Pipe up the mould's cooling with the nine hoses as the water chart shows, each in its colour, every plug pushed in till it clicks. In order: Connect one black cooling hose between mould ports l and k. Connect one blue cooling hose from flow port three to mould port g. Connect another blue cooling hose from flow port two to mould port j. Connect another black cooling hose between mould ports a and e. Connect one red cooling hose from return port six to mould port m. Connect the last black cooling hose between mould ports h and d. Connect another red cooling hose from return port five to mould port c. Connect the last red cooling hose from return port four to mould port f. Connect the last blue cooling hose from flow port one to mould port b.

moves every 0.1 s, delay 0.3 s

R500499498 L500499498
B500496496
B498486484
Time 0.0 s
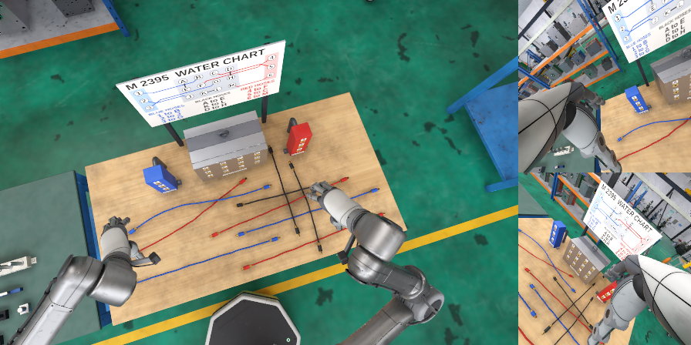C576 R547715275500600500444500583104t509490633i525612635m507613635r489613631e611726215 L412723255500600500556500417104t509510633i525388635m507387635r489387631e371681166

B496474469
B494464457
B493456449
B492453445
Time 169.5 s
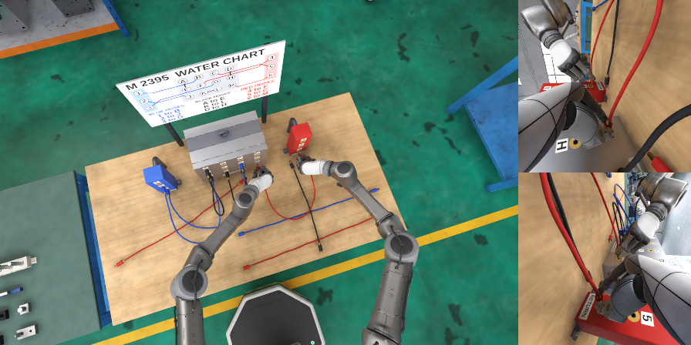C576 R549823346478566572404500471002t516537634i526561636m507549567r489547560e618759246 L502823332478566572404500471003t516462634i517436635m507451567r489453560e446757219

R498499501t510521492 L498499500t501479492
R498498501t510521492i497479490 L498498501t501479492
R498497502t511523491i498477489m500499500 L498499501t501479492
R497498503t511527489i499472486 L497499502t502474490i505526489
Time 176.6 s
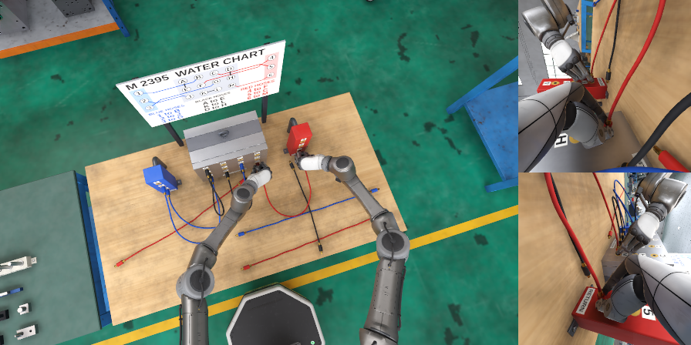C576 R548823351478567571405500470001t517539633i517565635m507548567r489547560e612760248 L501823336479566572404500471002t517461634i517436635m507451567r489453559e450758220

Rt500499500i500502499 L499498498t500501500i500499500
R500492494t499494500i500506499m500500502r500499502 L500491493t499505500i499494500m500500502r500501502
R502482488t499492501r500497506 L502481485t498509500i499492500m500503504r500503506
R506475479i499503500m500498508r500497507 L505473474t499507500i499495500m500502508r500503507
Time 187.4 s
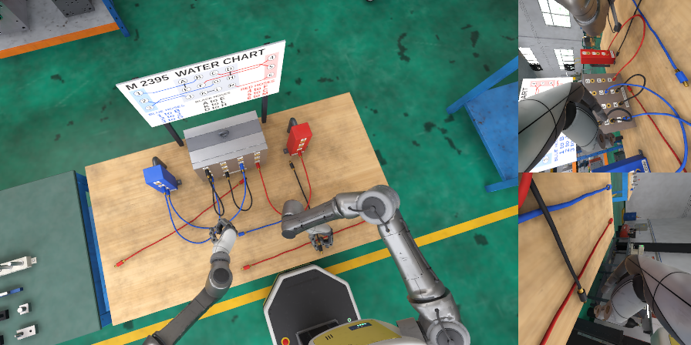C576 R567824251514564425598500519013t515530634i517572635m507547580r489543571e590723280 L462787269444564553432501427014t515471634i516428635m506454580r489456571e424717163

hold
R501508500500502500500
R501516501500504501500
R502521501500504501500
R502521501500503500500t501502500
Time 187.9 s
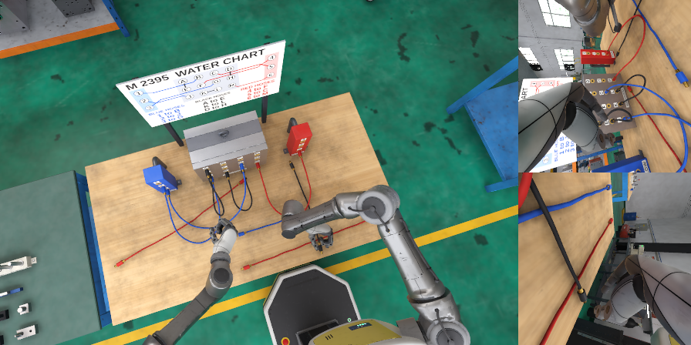C576 R567824251514564425598500518013t515530634i517572635m507547580r489543571e590723280 L463787269444564553432501427014t515471634i516428635m506454580r489456571e424717163

R501516499t501505500i500497501
R501510499t501505500
Rt501505500i500496500
Rt501504500i501494500
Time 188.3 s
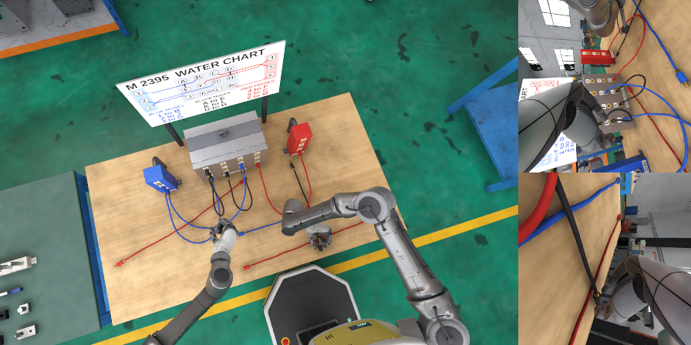C576 R567833252510564424599500513012t515531634i517572635m507547580r489543571e590731280 L463787270444564553432501427014t515471634i516428635m506454580r489456571e424717163

Rt501505500i501493500
R502501499t501506500i501493500
Rt501506499i501491499
Rt501504499i501494499
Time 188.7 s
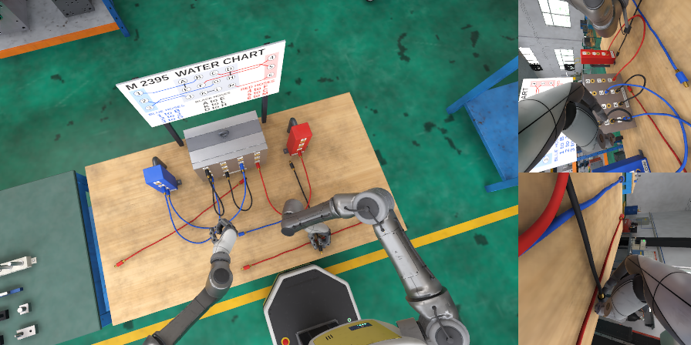C576 R567835252510564424599500513006t516536635i516568636m507547580r489543571e590733280 L463787269444564553432501427014t515471634i516428635m506454580r489456571e424717163

R501500499t502520493i503480493m500500498r500500499
R501498500t504536483i507465482m500500496r500500497
R501495501t507546474i510455472e496496499
R501491501t505539480i508462478m500500497r500500497
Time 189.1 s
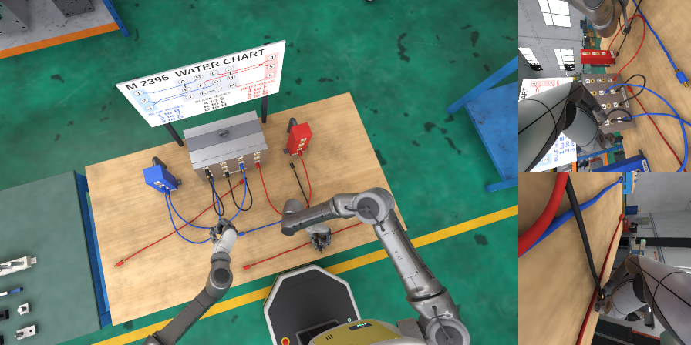C576 R567835252510564424599500513003t516537635i517565637m507547580r489543571e590733280 L463787269444564553432501427014t515471634i516428635m506454580r489456571e424717163

R500490501t503531486i506469485m500500497r500500497
R501491501t502522492i504475490m500500497r500500497
R501495501t502521492i504476491m500500497r500501497
Rt502521492i500476490m500500497r500501497
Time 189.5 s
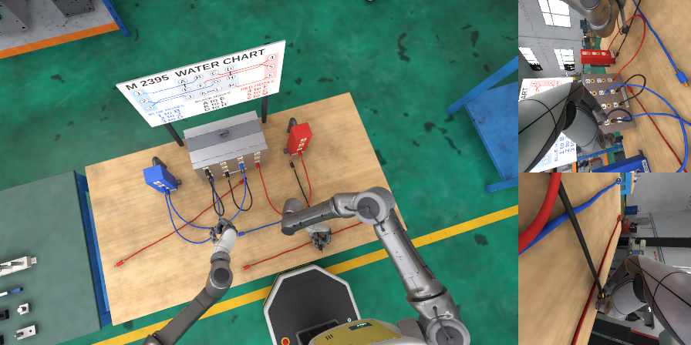C576 R567832253510564424599500513000t517539634i517564636m507547576r489543567e590730280 L463787270444564553432501427014t515471634i516428635m506454580r489456571e424716163

Rt503521492m500500497r500501497
hold
Rt504521492i495476489m500500497r500501498
hold
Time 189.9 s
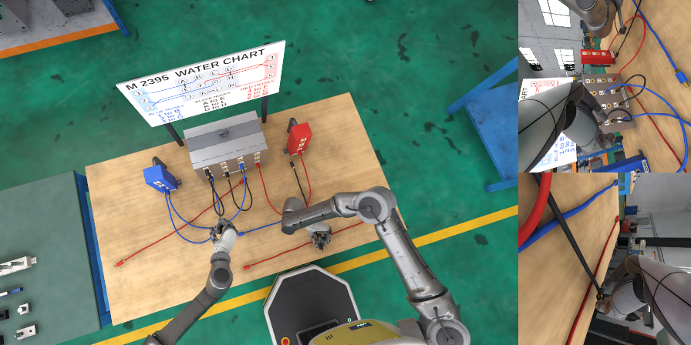C576 R566831253510564424599500513000t517539634i525564637m507548572r489544563e590729280 L463787270444564553432501427014t515471634i516428635m506454580r489456571e424716163

R502499499
Rt505523491i504478491m500501499r500501499
R502499500
hold
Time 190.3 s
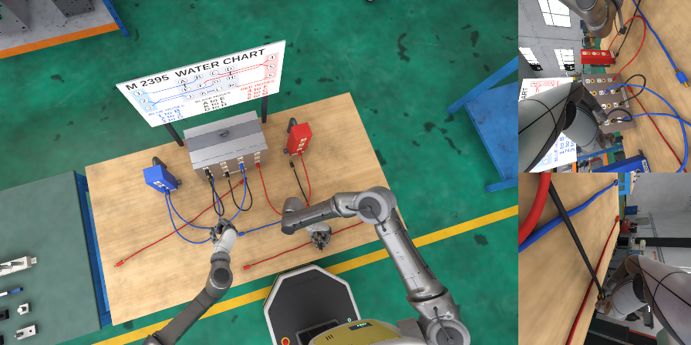C576 R566831253510564424599500513001t517538634i517564636m507548569r489545561e590729280 L463787270444564553432501427014t515471634i516428635m506454580r489456571e424716163

hold
hold
hold
hold
R509497505501495500500 L510500503500499500500
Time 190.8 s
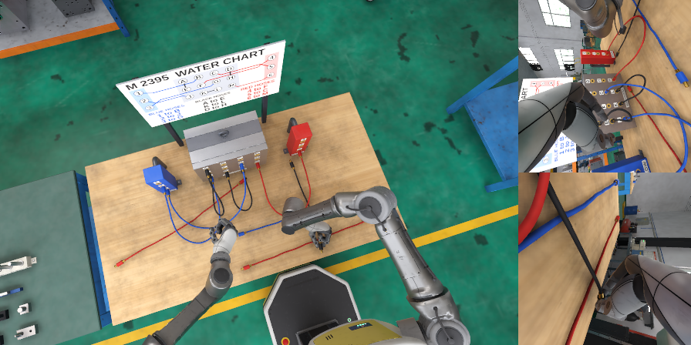C576 R567831253510564424599500513002t517539634i517564636m507549568r489546560e590729280 L463787270444564553432501427014t515471634i516428635m506454580r489456571e424716163

R517495512501490500500 L520501506500497500500
R524493517500487500500t506524490i505475489 L528502509500495500500
R529492521500483500500t506529488i506471487 L533502512500495501500e506507546
R531492522500482500500t507533485i507467484 L535503512500494501500
R531491522500482500500t507537482i508463481 L535503511500494500500
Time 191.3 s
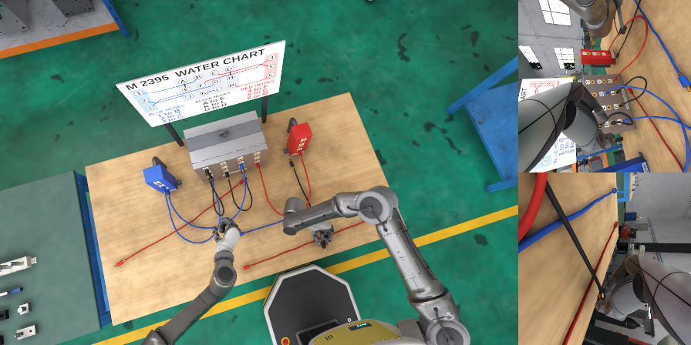C576 R570830256516565425598500521002t517539634i517564636m507549568r489546560e591727281 L466787271444565551433501425014t515471634i516428635m506454580r489456571e424718168

R530491523501481500500t508540478i509460477 L536503511500494500500
R530492524501481500500t508544475i510457473 L535504511500494501500e520510552
R530494527501481500500t508543475 L535504512500494501500
R530495530501481500500t508542476i510456473 L535505512500494500500
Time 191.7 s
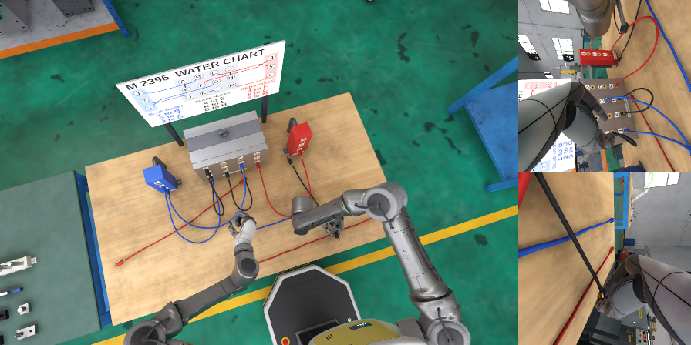C576 R584826266534564431589500545001t517539634i517564636m507549568r489546560e595721282 L480789276439565546440501420014t515471634i516428635m506454580r489456571e428722188

R529495533501482500500t507541477 L535506512500494500500
R527496536501482500500t507540478i510453473e523498506 L534506512500494501500e530512543
R527497539500481500500t507540478e530503508 L534506511500494501500e533510540
R529499541500481500500t507540478i511453472e537508509 L534506511501495500500e532512535
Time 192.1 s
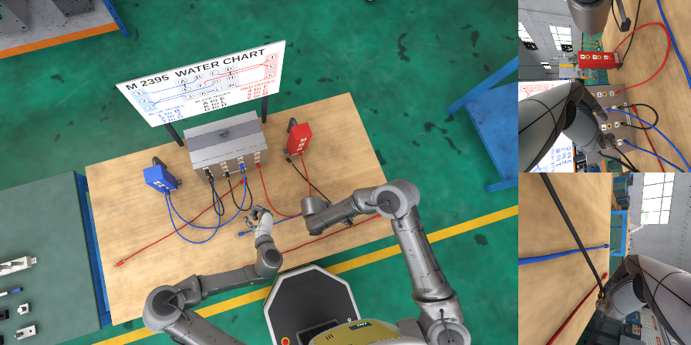C576 R597824279552564444573500568000t517542633i517566636m507549568r489546560e601716283 L495791282435565540448501415014t515471634i516428635m506454580r489456571e438727210

R530499541501482500500t507539478e537505507 L534507511501495500500e535513533
R531499539501482500500t507539478e543509506 L533508511500494500500
R533499537501482500500t507539478e553513505 L533508511500494500500
R537500536501483501500t507539478e556515502 L534507511500495500500
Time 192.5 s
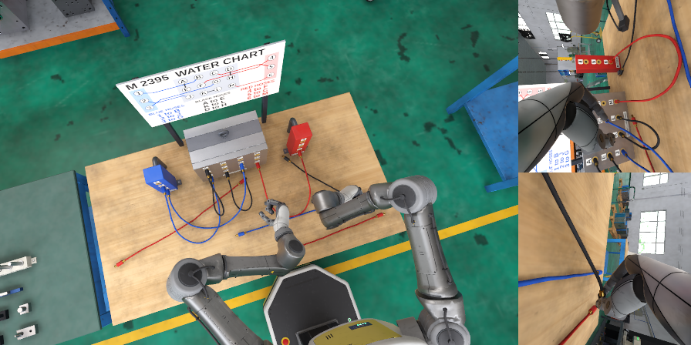C576 R610823297566564460551501586000t517542633i517567636m507549568r489546560e614716286 L509795287432564534456501410014t515471634i516428635m506454580r489456571e451732228

R540500534501485501500t507539478e558516498 L533507511500495500500
R542500531501485500500t507539478e563517493 L533508511500495500500
R543499529502485500500t507539478e564518488 L532508511500495500500
R542500528502484501500t507539478e560520484 L532507511501495500500
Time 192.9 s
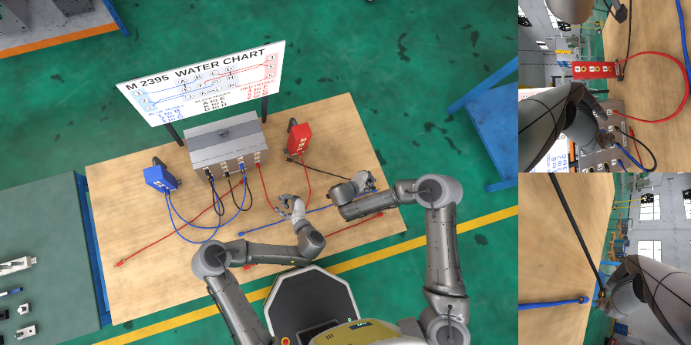C576 R624822315574564478528501596000t517542633i516567636m507549568r489546560e636719288 L524798292429565528464500407014t515471634i516428635m506454580r489456571e468738240

R539500527501483500500t507539478e553514482 L532506511501496500500
R534501526501482500500t507539478e541510483 L532506511500496500500
R524501524501481501500t506539478e534507484 L531507510500496500500
R516501522501481501500t506539478i511452471e527506486 L531506511501496500500
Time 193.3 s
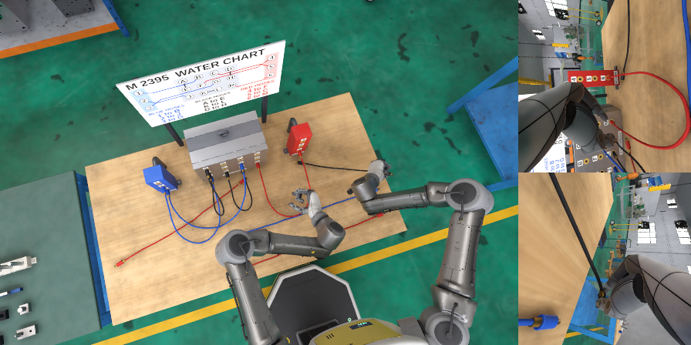C576 R642823330576565496505500600000t517542633i516567636m507549568r489546560e663726283 L538802297426564521472500404014t515471634i516428635m506454580r489456571e485743248

R509502518501481500500t506539478e520505489 L531506511501497499500
R504503516501481500500t506539479e520511488 L531507511500497499500
R499503515501481501500t506538479 L531508511500496500500
R497504514500481501500t506538479 L530510510501496500500
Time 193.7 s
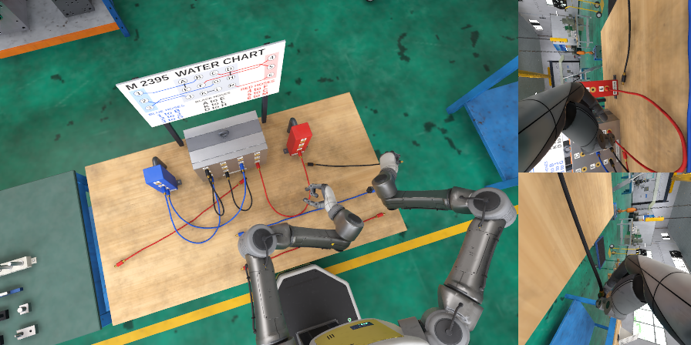C576 R653823342575564516478500598000t517542633i516567636m507549568r489546560e678729276 L553806303425564516479500402014t515471634i516428635m506454580r489456571e502747252

R496502514500481501500t506539479 L527515509501496499500e539509497
R495503513501482501500t506538479 L522521507501496499500e540504497
R495503513501483501500t506538479 L513524504501496500500e530507495
R496502511500485501500t506538479 L504525501501497499500e518514495
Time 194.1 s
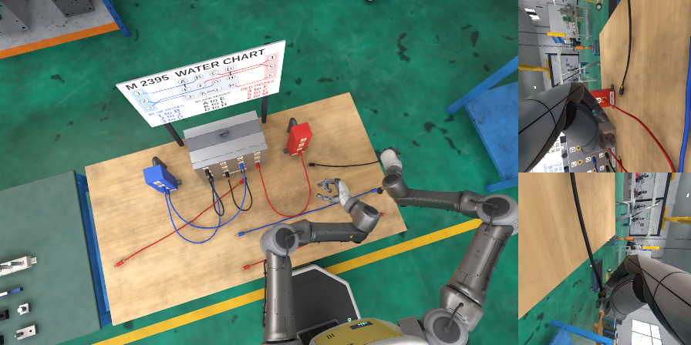C576 R654825350567564537452500588000t517542633i516567636m507549568r489546560e685731272 L567810308424564510486499401014t515471634i516428635m506454580r489456571e519752253

R497501508500489501500t506538479 L499519500500498499500
R497500505500492501500t506538479 L498512499
R499499502500496500500t506538479 L499505498501500499500
R500499499t504532484i509457477m500500499
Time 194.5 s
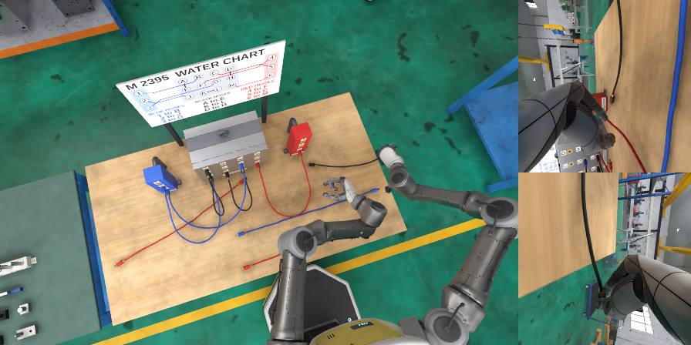C576 R651827357556564553432500573000t517542633i516567636m507549568r489546560e688732270 L574820310423564505493500400014t515471634i516428635m506454580r489456571e532756251

Rt503525490i507464483m500501498r500501498 L499499499500500500500
Rt502517494i505471488
Rt502517494i505473490r500501499
Rt503521492i504476490m500500501r500500501
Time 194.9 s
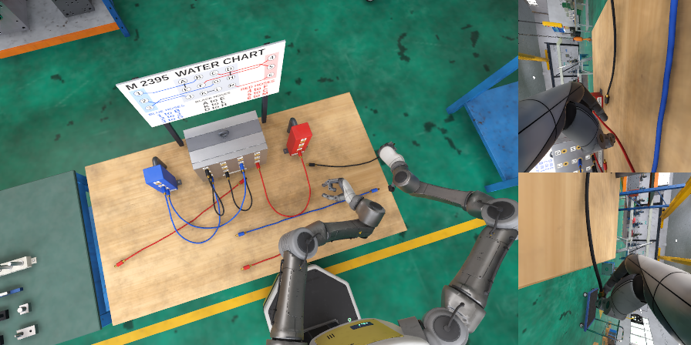C576 R651828358552564556427500568000t517542633i516566636m507549568r489546560e689733269 L573824310424564505494500400014t515471634i516428635m506454580r489456571e533758250

hold
R498498499 L498499498
R497497498t504522492i494477489m500499501 L497500498
hold
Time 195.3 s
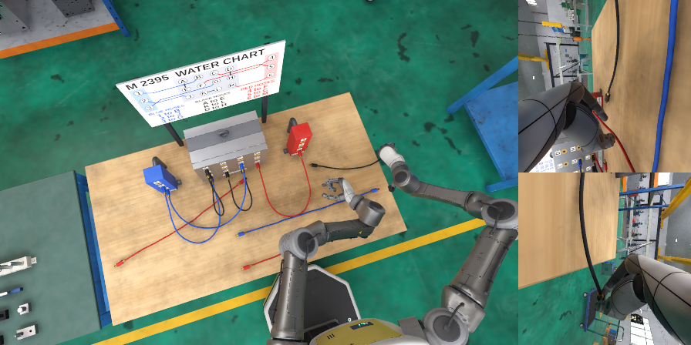C576 R651828358552564556427500568002t516538635i520564636m507549566r489547559e689733269 L573824310423564504494500400014t515471634i516428635m506454580r489456571e533758250

L499499498
Rt506524491i504478491
Rt506524491
Rt506523491
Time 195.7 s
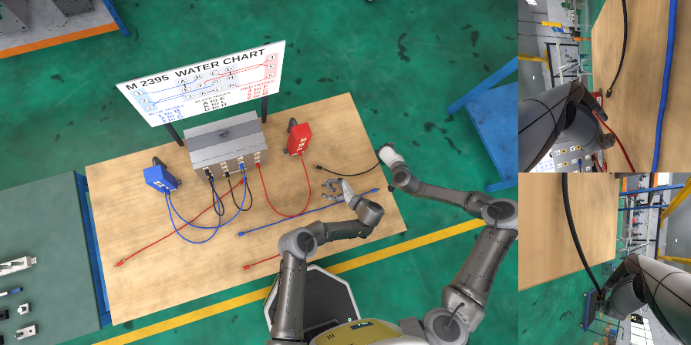C576 R650827358552564556427500568002t516537635i517563636m507549568r489547560e689733269 L573824310423564504494500400014t515471634i516428635m506454580r489456571e533758250

Rt506523491
Rt506523491
Rt506523491 L498496503
Rt506523491 L496489513
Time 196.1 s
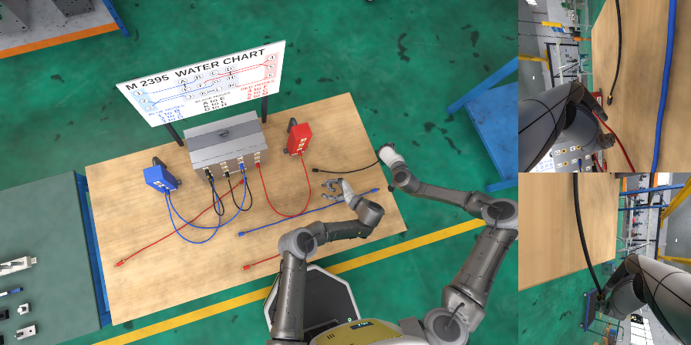C576 R650827358552564556427500568002t516538635i517563636m507548568r489547560e689733269 L573824310423564504494500400014t515471634i516428635m506454580r489456571e533758250

Rt506523491 L494484525500501500500
Rt506523491 L493484538501502500500
Rt506523491 L492489544501503499500
Rt506523491 L492500539
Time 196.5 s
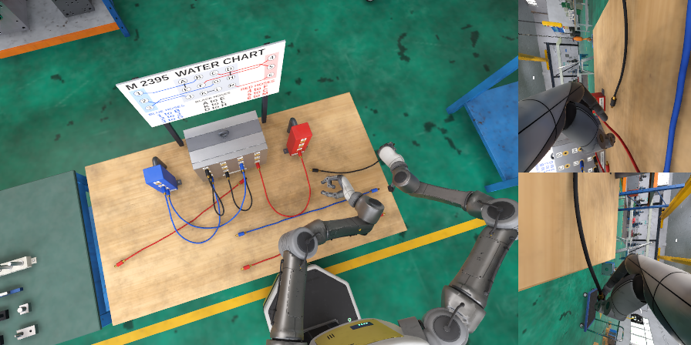C576 R650827358552564556427500568002t516538635i517563636m507548568r489547560e689733269 L572821315423564504494499400014t515471634i516428635m506454580r489456571e533757251

Rt506523492 L493508529501502500500
Rt506523492 L496513513e517512492
Rt506523491 L499512502
Rt506524491
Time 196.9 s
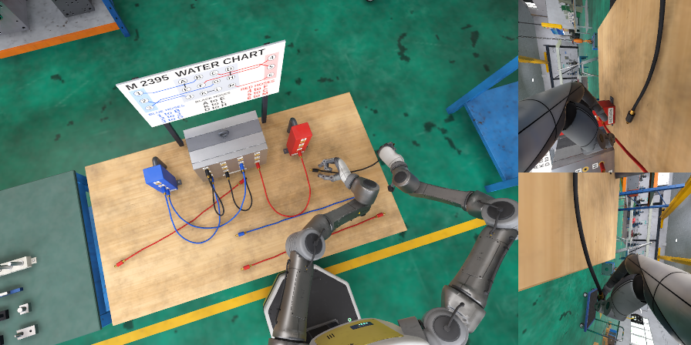C576 R650827358552564556427500568002t516538634i517563636m507548568r489547560e689733269 L569819332424564506492499400014t515471634i516428635m506454580r489456571e539756250

Rt506524491 L499500498501501499500
Rt506523491
Rt506523491 L498499498
Rt506523491
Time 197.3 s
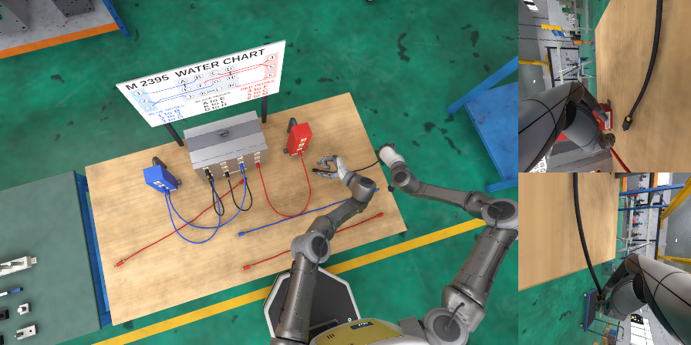C576 R650827358552564556427500568002t516537635i517563636m507548568r489547560e689733269 L569823335423564507491500400014t515471634i516428635m506454580r489456571e543760248

Rt506523492 L498502498
Rt506523492 L498509499500501500500
Rt506523491 L497516499
Rt507524491 L497521498500501500500
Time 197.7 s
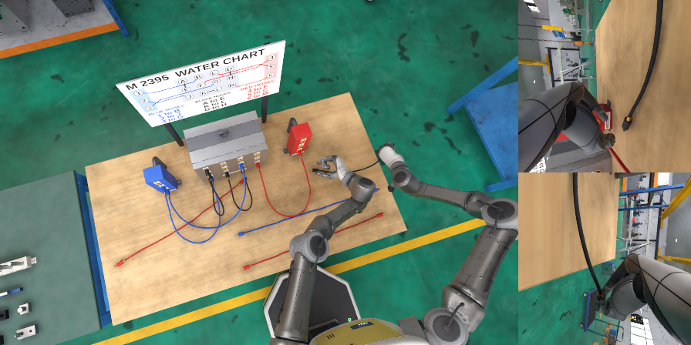C576 R650827358552564556427500568002t516538634i517563636m507548568r489547560e689733269 L568824335424564508490500400014t515471634i516428635m506454580r489456571e542760248

Rt507524491 L498520498t500499500i500503500
Rt507524491 L499514498t501497500i500505500
Rt507523491i504478491 L499507498i500505500
Rt507524491 Lt500497501i500505500
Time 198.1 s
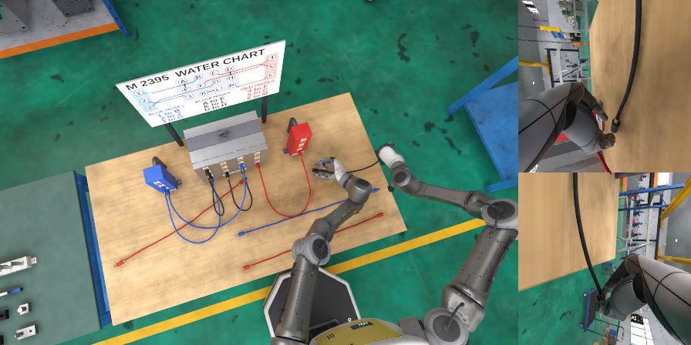C576 R650827358552564556427500568002t516538635i517563636m507548568r489547560e689733269 L568832335424564508489500401014t515471634i517428635m506454580r489456571e545765245

Rt507523491 L498500497t500497501i500505500
Rt506523492 L498500497500501500500t501497501i501506500
Rt507523492 L498501497t501494500i501507500
Rt507523492 Lt501493499i501509499
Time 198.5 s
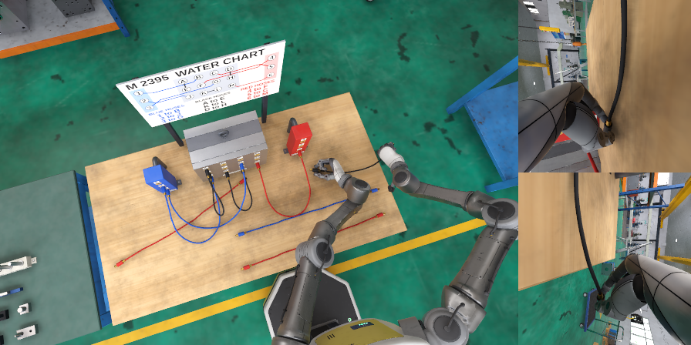C576 R650827358552564556427499568002t516538634i520563636m507548568r489547560e689733269 L568835336424564509489500401009t516467634i516432636m506453580r489456571e548769243

Rt508523491i501477490 L498500496t501493499i501510499
Rt508523491 L499499496t501486495i503518494m500500499r500500499
Rt508523492i499476490 L500495497t503470487i506533483m500500497r500500497
Rt508522492i496475489 L501489497t506456476i510545471m501500496
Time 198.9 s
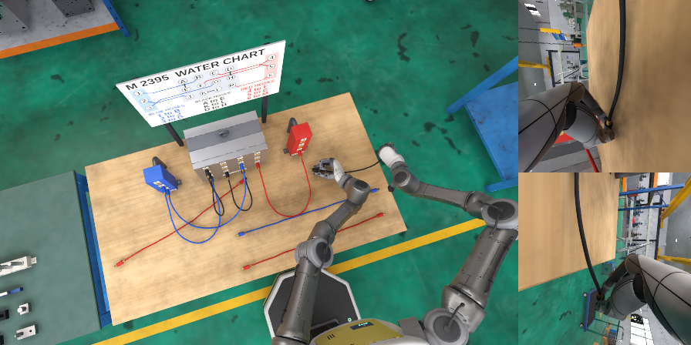C576 R650827358552564556427499568002t516538635i521563636m507548568r489547560e689733269 L568835336424564510488500401004t516464635i516435637m506453580r489456571e548769243

Rt509522492i497475489 L502484497t505459479i508539476r500500497
Rt509523491i501477490 L503483496t504466485i506532484m500500497r500500497
Rt510523491i504479491 L503486496t502475491i504526489m500500497r500500497
Rt510523491 L500491498t502478492i504523491m500500497r500500497
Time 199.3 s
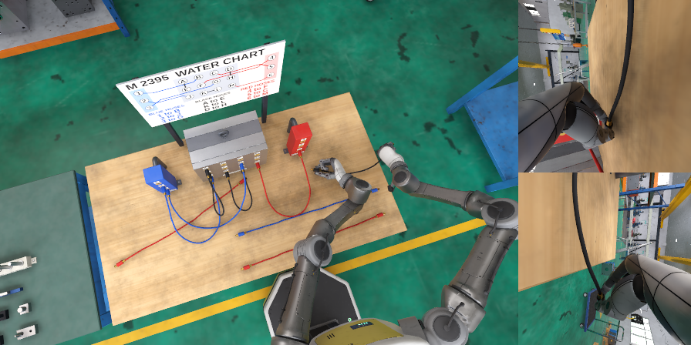C576 R650827358552564556427500568002t516538635i517564636m507548568r489547560e689733269 L569832335424564509488500401001t516463634i518438636m507453577r489456568e546767244

Rt510523491 Lt502478492m500500497r500499497
Rt509522492 Lt503477492m500500497r500499497
Rt509522492i503477491 Lt503478492i502524490m500500497r500499497
Rt509522492 Lt503477492m500500497r500499498
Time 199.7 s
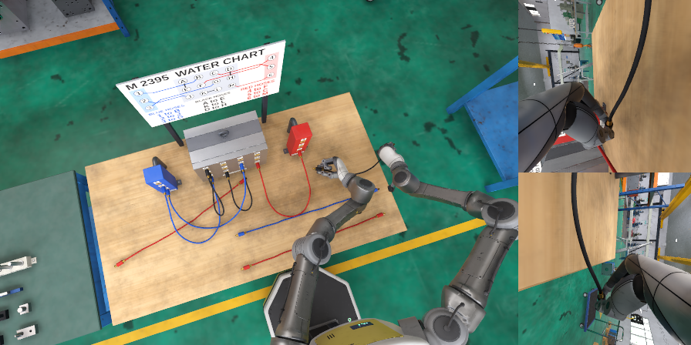C576 R650827358552564556427500568002t517539634i517564636m507548568r489547560e689733269 L570828335424564509488500401002t516463634i519437637m507453573r489456564e545764246

Rt509522492 Lt503477491i503523490m500499498
Rt509522492 L499499497t503477491m500499498r500499499
Rt509522492 Lt503477491m500499499
Rt509522492 L498498497t503477492m500499499
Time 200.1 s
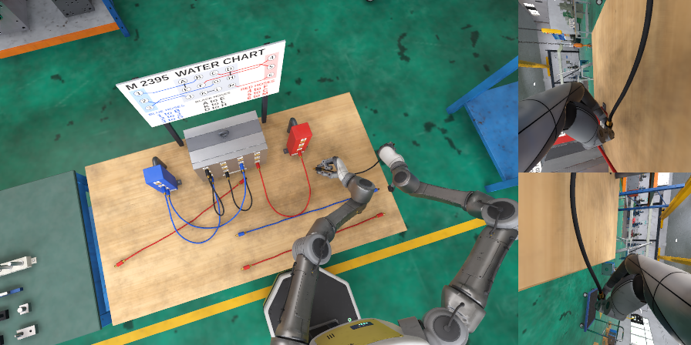C576 R650827358552564556427500568002t517539634i517564636m507548568r489547560e689733269 L570828335424564509488500401002t516463635i517438636m507453569r489455561e545764246

Rt509522492 Lt503476492
Rt509522492 Lt503476492
Rt509522492 Lt504476492
R490495496500498500500t509522492 L493495495500502500500t504476491e488492506
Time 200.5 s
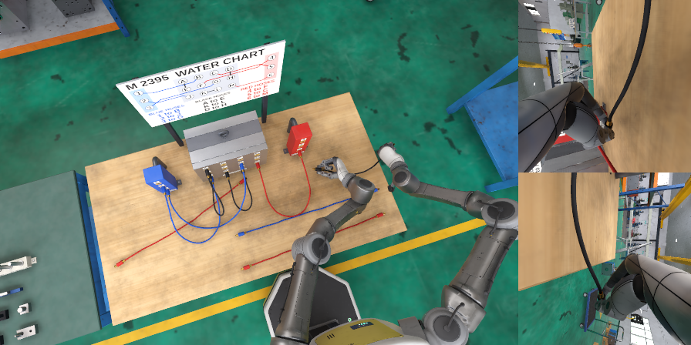C576 R650827358552564556427500568002t517539634i517564636m507548568r489547560e689733269 L570828335424564509488500401003t516464635i517438636m507451568r489454560e544764246

R478490493500495500500t509522492 L485489492500505500500
R465485489500493500500t509522492 L475484489500507500500t504472489i505526488
R457482487500491500500t509522492e491492506 L469482486500509499500t505468486i506531485
R454482486500490500500t509522492e488491508 L466482485499510499500t505464483i507535482
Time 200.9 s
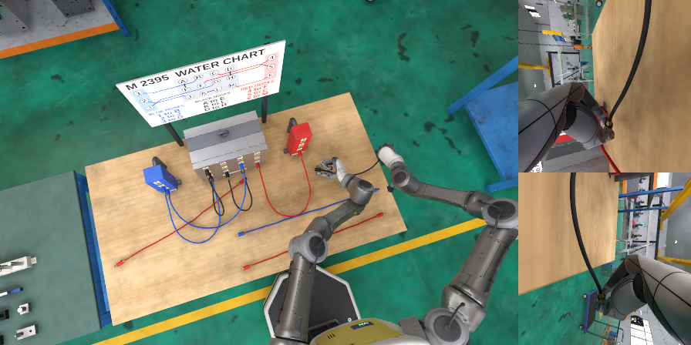C576 R648826357551564557425500567002t517539634i517564636m507548568r489547560e689733269 L568827334424564511486500401003t516463635i517438636m507451568r489454560e541762247

R453483486500490500500t509524491i504476491e486494509 L466483486499510500500t506460480i508538478
R454485485500490501500t509522492i504477492e486493509 L467485486499510500500t507457477i510542475
R454486485499490501500t509522492i504477491 L467485486499511500500t507455475i510544473
R453488485499490500500t509522492 L466484486500511500500t507456475e452479492
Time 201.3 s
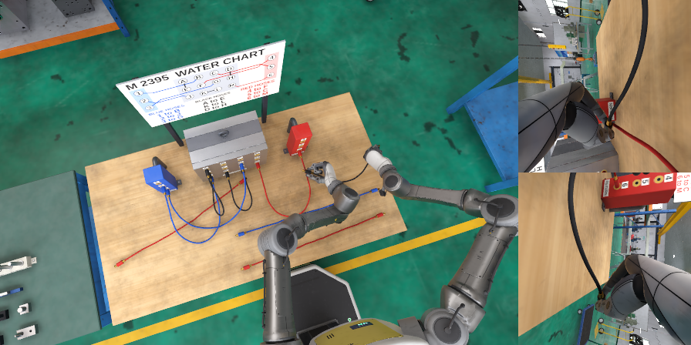C576 R628819353543564564417500556002t517539634i517564636m507548568r489547560e685729271 L555819329427564523471501404002t516463634i517438636m507451568r489454560e516752253

R452489485500490500500t509522492 L465485485499510500500t507457476i510545472e455479490
R451491484500490500500t509522492 L465485485499510500500t506458477e455479486
R452492484500490500500t509522492 L466485485499511500500t506459477
R452494484500489501500t509522492 L465484485499511500500t506459477i510546471
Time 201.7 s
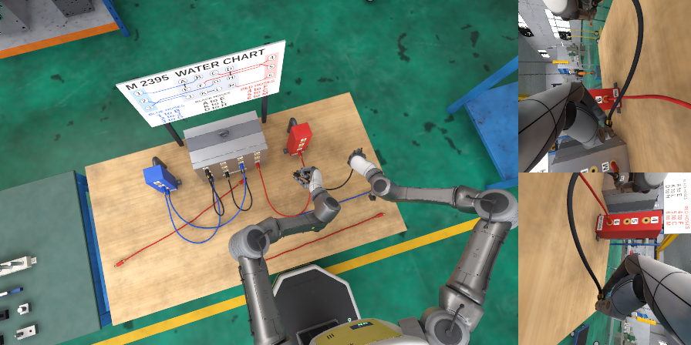C576 R607814347532565569409500542002t517539634i517564636m507548568r489547560e679725275 L541813324432564535455501411001t517461634i517436636m507451568r489454560e493743251

R453496484500489501500t509522492e475503511 L465485485500511499500t506459477
R453495484500489500500t509522492 L465484486500511499500t506459477
R452495483499489500500t509522492 L464484485499512500500t506459477e459480470
R452495484499490500500t509522492 L464484485499512500500t506459477i510547471e461481467
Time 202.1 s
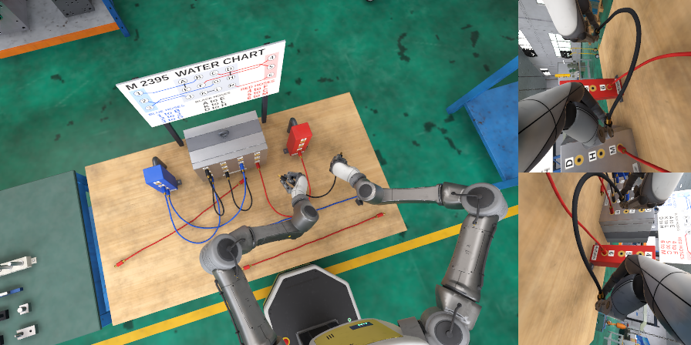C576 R586812340521565573404499528002t517539634i517564636m507548568r489547560e670725280 L527807318439565545441500419001t517461634i517436636m507451568r489454560e473734243

R452495485500490500500t509522492 L465484485500511500500t506459478e463484465
R452494485500489501500t509522492 L465485485500511500500t506460478
R452492486500489501500t509522492e468499507 L465484486499511500500t506460478
R453493486500490500500t509526489i505474488e466499506 L465484486499511499500t506460478
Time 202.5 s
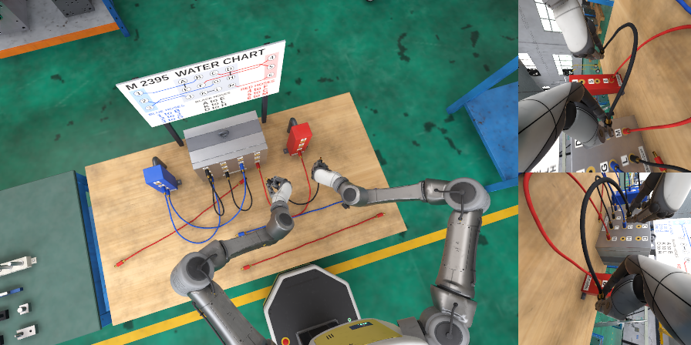C576 R564810334509566575401500512002t517539634i517564636m507548568r489547560e657725285 L512800312448565555427500431001t517460634i517436636m507451568r489454560e454726230

R452492487500490500500t509531486i506469485e466501504 L465484486500512499500t506460478
R452491488499489500500t509527489i505473488e467501503 L465484486500512500500t506460478
R453489488499489500500t510530487i506469486e467500502 L466483487499511500500t506460478
R453490489500490501500t510535483i507465482e467502501 L466483488499511500500t506460478
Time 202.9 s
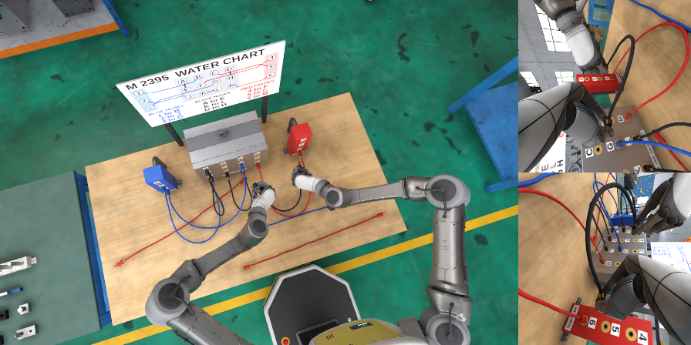C576 R542808328497566575400500496001t517539634i517564636m507548568r489547560e643724288 L497794307458566563417500444001t517460634i517436636m507451568r489454560e440720213

R454493490500490501500t510539480i508462479e467506500 L466486488500512500500t506460478
R455495495500490501500t511542477i510458476e468509499 L467490493500511499500t506460478
R459499500500491501500t511544476i510457474e469515498 L469495499499509499500t506460478
R473506509500495500500t511543476e477519498 L478503508499506500500t506460478
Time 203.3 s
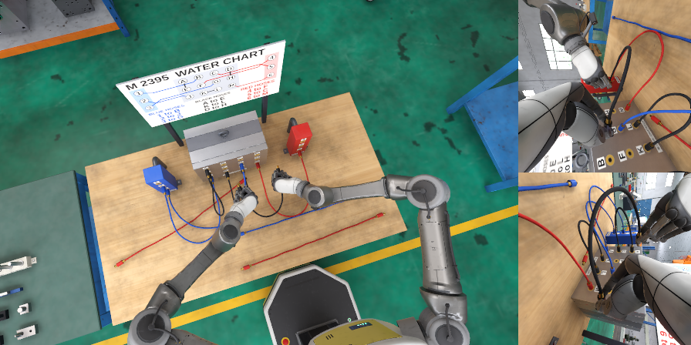C576 R520804323485566574402500481001t517539634i517564636m507548568r489547560e628723288 L483787302470566569408500460001t517460634i517436636m507451568r489454560e431716195

R488510517t511542476i511456473 L489508517t505460478
R497508517500499501500t511541476 L497507518t505461479i510546472
R500504513t510541477 L499503512t504468485i508540479m500500499r500499500
R500500506t510539479i511455474 L500500504t503475489i506534484r500499499
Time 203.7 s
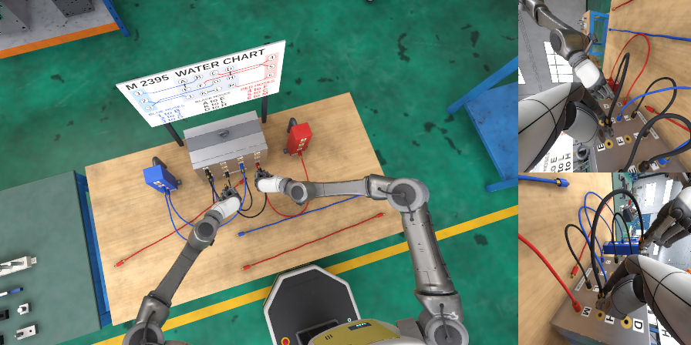C576 R504805325479566572404501471000t517541634i517565636m507548568r489547560e615727288 L471787303478566572404500471001t517460634i517436636m507451568r489454560e427720186

Rt509531485i509461480m500501499 Lt502482493i505527489
Rt508524490i506468486m500501498r500500499 L500498499t502481493
Rt508518493i505474490 Lt502479493i504524490
Rt508519493i504475491 L502499500t503478492m500500501r500500501
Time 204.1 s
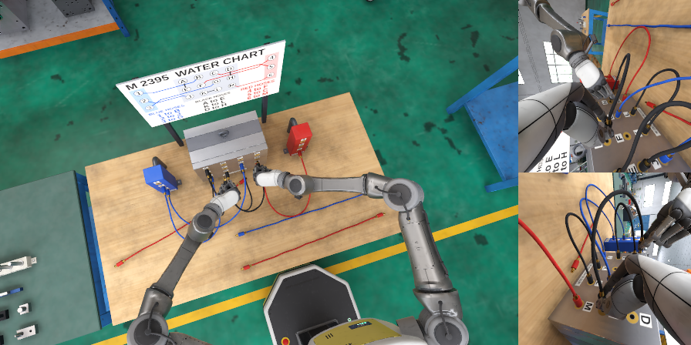C576 R503807330477566571405500470000t517541634i517566636m507548568r489547560e614733288 L470789308478567571404500471002t517462634i517437636m507451567r489453560e428723190

Rt508520493m500499501r500500501 Lt503477492
Rt508521492 L502499499
R503499499t508521492 L503499500t504478492i495524489
R503499500t508522492 L504499501
